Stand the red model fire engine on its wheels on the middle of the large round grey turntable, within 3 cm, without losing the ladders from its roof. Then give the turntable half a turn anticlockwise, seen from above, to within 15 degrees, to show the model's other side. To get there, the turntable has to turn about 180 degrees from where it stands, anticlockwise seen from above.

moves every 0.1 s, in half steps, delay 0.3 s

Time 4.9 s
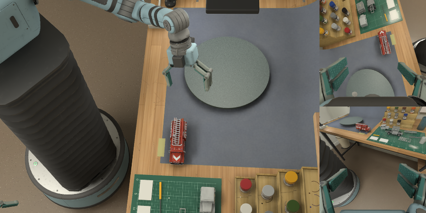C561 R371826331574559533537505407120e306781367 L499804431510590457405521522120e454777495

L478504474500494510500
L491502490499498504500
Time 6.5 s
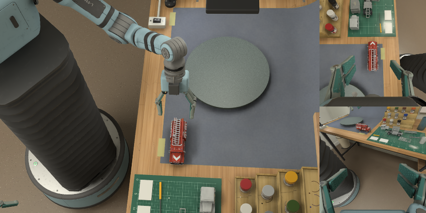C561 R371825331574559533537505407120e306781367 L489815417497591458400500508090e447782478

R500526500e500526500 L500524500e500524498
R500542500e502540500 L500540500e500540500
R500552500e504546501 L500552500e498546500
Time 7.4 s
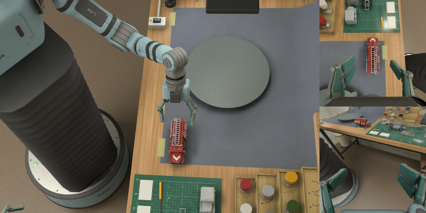C561 R371838331574559533537505407120e307793367 L489828417497591458400500508090e447795478

hold
hold
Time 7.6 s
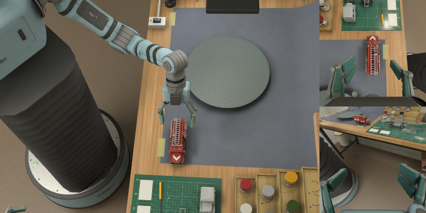C561 R371842331574559533537505407120e307797367 L489832417497591458400500508090e447799478

hold
hold
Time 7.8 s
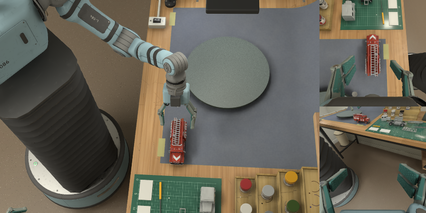C561 R370844331574559533537505407120e305800367 L489835417497591458400500507090e447802478

L499516494
L498532488500500500493
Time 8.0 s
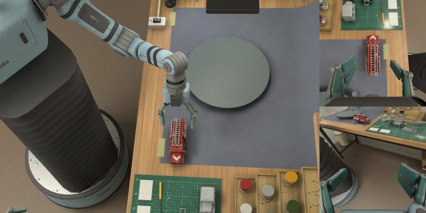C561 R370844331574559533537505407120e306799367 L489834417497591458400500507090e447801478

L497544479
L497552471500498500488
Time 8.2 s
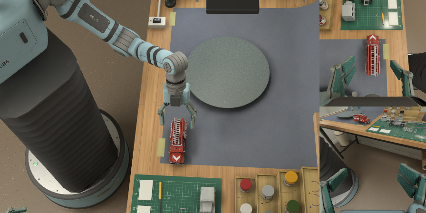C561 R371844331574559533537505407120e306799367 L489834417497591458400500508090e447801478

L499550471
L498546475
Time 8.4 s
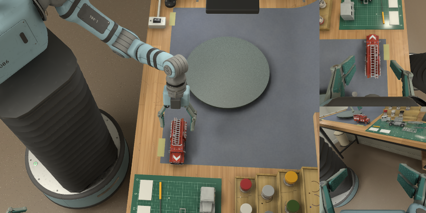C561 R371844331574559533537505407120e306799367 L489838415497591458400500508090e446802477

L499532482
L500520490
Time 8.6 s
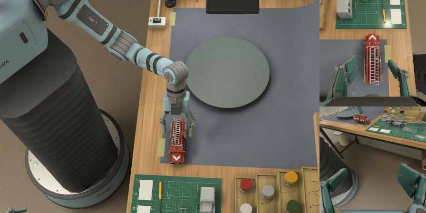C561 R371844331574559533537505407120e306799367 L489844412496591458400499507078e445802474

L499510494
L500502498500500498497
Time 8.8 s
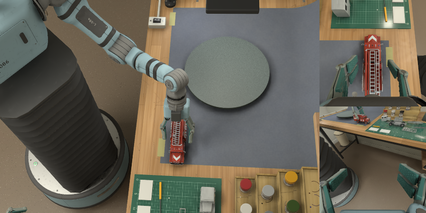C561 R371844331574559533537505407120e306799367 L488848410496591458400499507078e444802471

hold
L500500502500500500482
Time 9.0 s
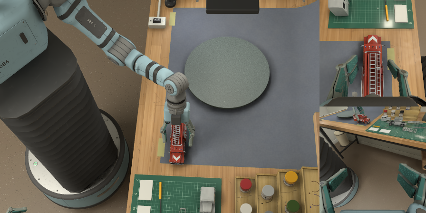C561 R371844331574559533537505407120e306799367 L488851408496591458400499507078e443802470

hold
hold
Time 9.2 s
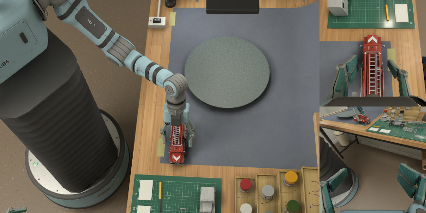C561 R371844331574559533537505407120e306799367 L488852408497591458400500507077e443802470

hold
L500500500500500500488
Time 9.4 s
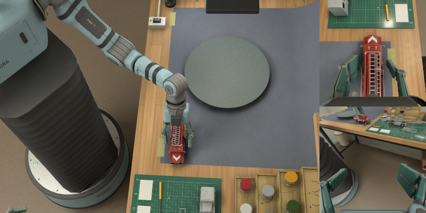C561 R371844331574559533537505407120e306799367 L488852408497591458400500507067e443802470

hold
hold
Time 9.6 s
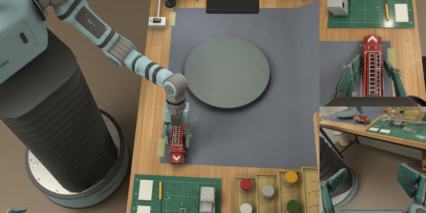C561 R371844331574559533537505407120e306799367 L488852408497591458400500507059e443802470

hold
hold
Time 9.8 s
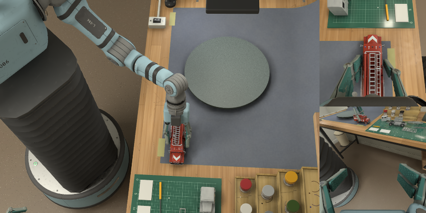C561 R371844331574559533537505407120e306799367 L488852408497591458400500507057e443802470

L500500500500500500490
hold
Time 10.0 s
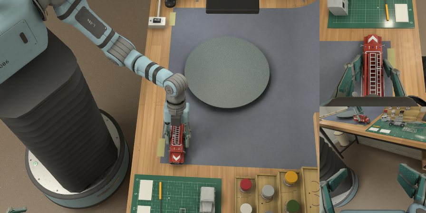C561 R371844331574559533537505407120e306799367 L488852408497591458400500507054e443802470

hold
L500490500
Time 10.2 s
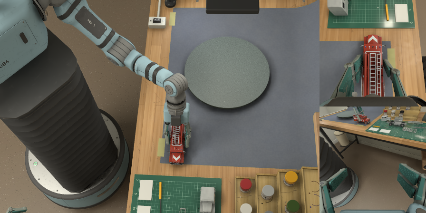C561 R371844331574559533537505407120e306799367 L488852408497591458400500507054e443802470

L500480500
L502468502
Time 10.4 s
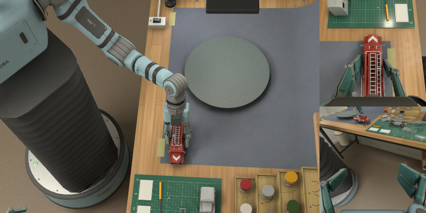C561 R371844331574559533537505407120e306799367 L488852408497591458400500507054e443802470

L503460505
L506460511500498500500
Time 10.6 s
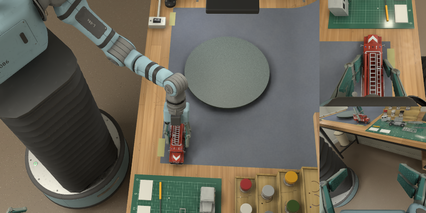C561 R371844331574559533537505407120e306799367 L488850408497591458400500507054e443802470

L511464520500492500500
L521470532500486502500
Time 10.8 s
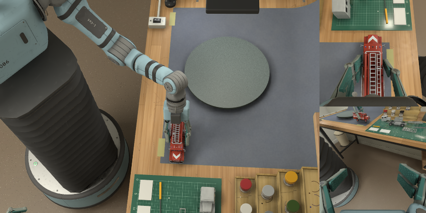C561 R371844331574559533537505407120e306799367 L488848408497591458400500507054e444802470

L528476541500480502500
L531482548500476500500
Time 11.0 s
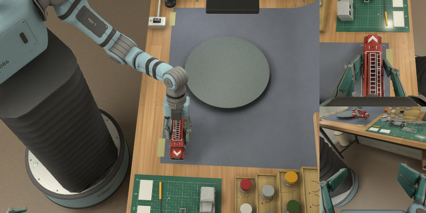C561 R371844331574559533537505407120e306799367 L489842410498591458400501505054e445802471

L532488550500472500500
L530492550500470500500
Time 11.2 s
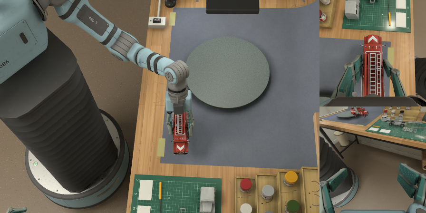C561 R371844331574559533537505407120e306799367 L492839414500591458400500499054e446801474

L531492548500468500500
L529494545500468500500
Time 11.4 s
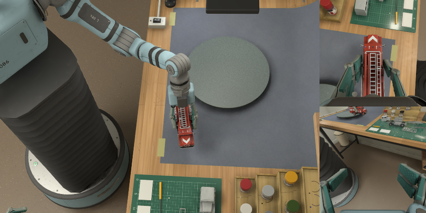C561 R371844331574559533537505407120e306799367 L496838419505591458401500489054e448801478

L527496543500468500500
L528498541500468498500
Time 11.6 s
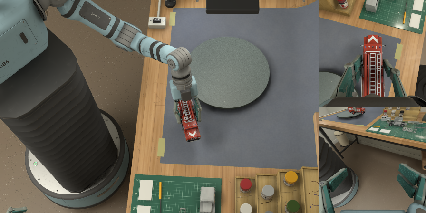C561 R371844331574559533537505407120e306799367 L499837424510591459403500477054e449801483

L524498540502468500500
L524498540500468500500
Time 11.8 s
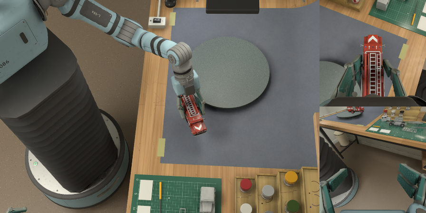C561 R371844331574559533537505407120e306799367 L502836428513591460405500468054e449801488

L524498540500470500500
L524498538500470500500
